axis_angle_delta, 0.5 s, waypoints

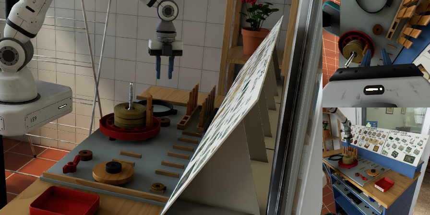R 515 237 212, 1 0 -100, 83 56 1, 30. Base. Camera 1110 -1098 604, -39 86 -33, 90 43 6

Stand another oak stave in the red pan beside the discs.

position: 4.4 12.6 -1.9; rotation: 0.04 0.01 -1.00 21.3
base: 0.0 0.0 0.0
